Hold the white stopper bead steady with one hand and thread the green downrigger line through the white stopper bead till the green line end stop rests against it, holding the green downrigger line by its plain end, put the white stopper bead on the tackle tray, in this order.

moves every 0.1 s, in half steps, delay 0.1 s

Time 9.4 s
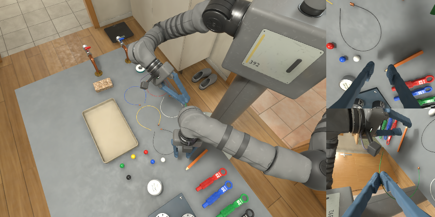C563 R530652337570546446446584502000e504658445 L526686292499599484600500494032e602614267

R500498500
hold
hold
hold
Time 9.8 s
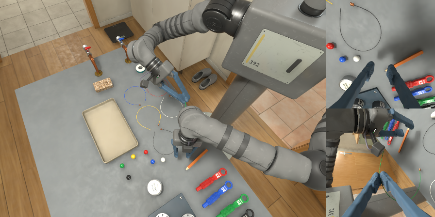C563 R530651337570546446445584500000e503658445 L526686293499599484600500494032e602614266

hold
hold
hold
hold
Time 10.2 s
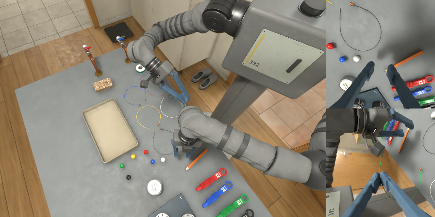C563 R530651337570546446445584500000e503658445 L526686293499599484600500494032e602614266

hold
hold
hold
hold
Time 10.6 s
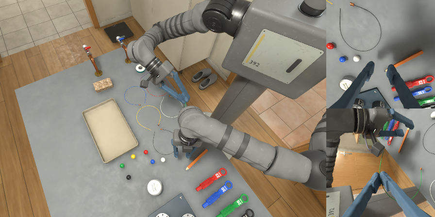C563 R530651337570546446445584500000e503658445 L526686293499599484600500494032e602614266

R493498495498502504500 L496502500502496499500
R487498489495506507500 L488504500503490501500e493514508
R474494478487512514500 L476506502505480501500
R464492470483518519500 L468510505506472503500
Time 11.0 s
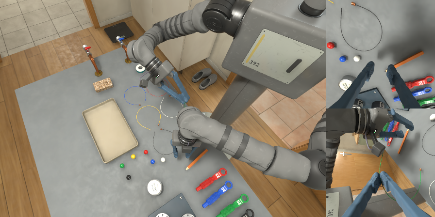C563 R529650336569547444444583500000e503658445 L525686292499599485600500496032e601615267

R456490463479522524500 L459512505509466504500
R452490461477524527500 L456514505510462506500e474508527
R449488460475526528500 L454514504510460506500
R446488459475526528500 L453514507510460506500
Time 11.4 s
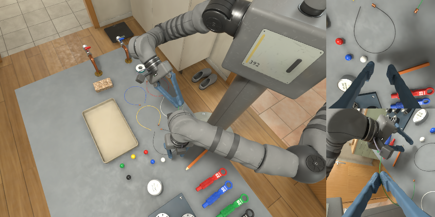C563 R522649330554548431433574498000e505660445 L519688293500600491599501516032e597618272

R450488462477524527500 L453514507510460506500
R454488464479522524500 L452512505510460506500
R463490473483518519500 L454512504508462507500
R475492480487514514500 L458512504507466505500
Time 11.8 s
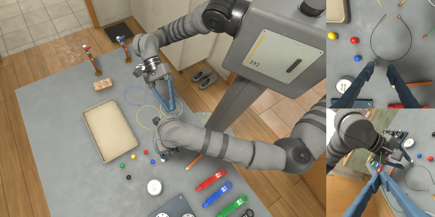C563 R512647323535545418421561499000e509664444 L510690294499600497591502541032e592620278

L468510505505474504500
R495498496 L476506502505482504500
hold
L496502500501496502500
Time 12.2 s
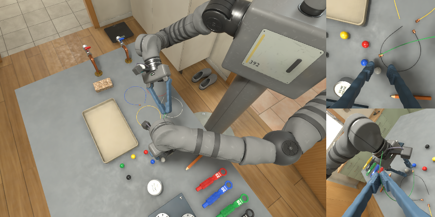C563 R509646321528542414417556501000e511666443 L504692295497600501583502556032e588622283

hold
hold
hold
hold
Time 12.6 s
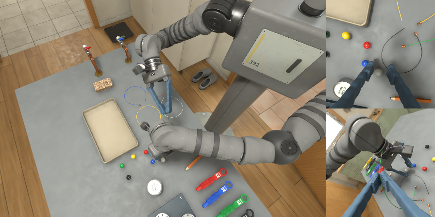C563 R509646321527542414417556501000e511666443 L503692295496600502581502558032e588622283

hold
hold
hold
hold
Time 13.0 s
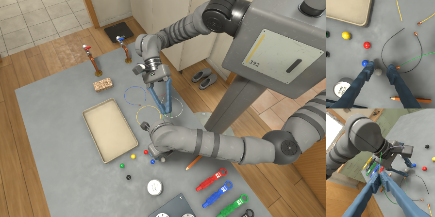C563 R509646321527542414417556501000e511666443 L503692295496600502581502558032e588622283

hold
hold
hold
hold
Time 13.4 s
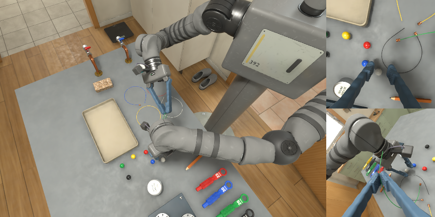C563 R509646321527542414417556501000e511666443 L503692295496600502582502558032e588622283

hold
hold
hold
hold
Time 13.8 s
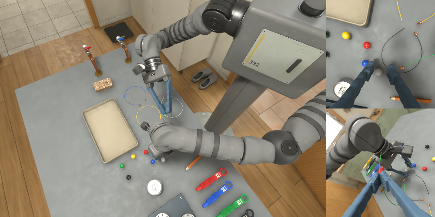C563 R509646321527542414417556501000e511666443 L503692295496600502581502558032e588622283

hold
hold
hold
hold
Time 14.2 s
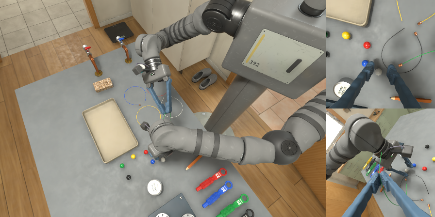C563 R509646321527542414417556501000e511666443 L503692295496600502581502558032e588622283

hold
hold
hold
hold
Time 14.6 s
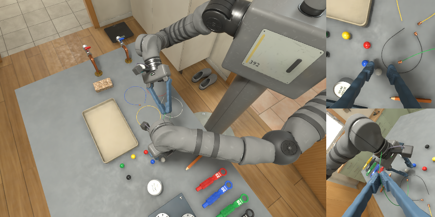C563 R509646321527542414417556501000e511666443 L503692295496600502582502558032e588622283

hold
hold
hold
hold
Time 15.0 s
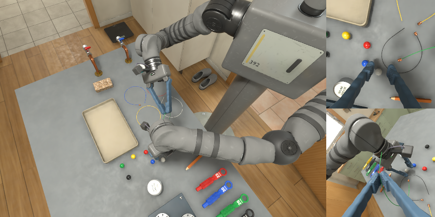C563 R509646321527542414417556501000e511666443 L503692295496600502582502558032e588622283

hold
hold
hold
hold
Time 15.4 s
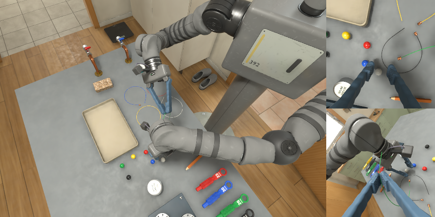C563 R509646321527542414417556501000e511666443 L503692295496600502582502558032e588622283

hold
hold
hold
hold
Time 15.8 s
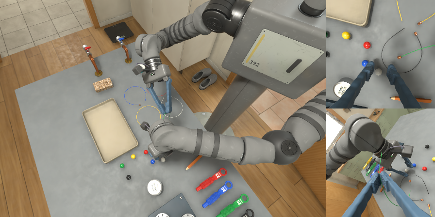C563 R509646321527542414417556501000e511666443 L503692295496600502582502558032e588622283

hold
L505504493500500500497
L510512485
L517524474500502500500
L518532471
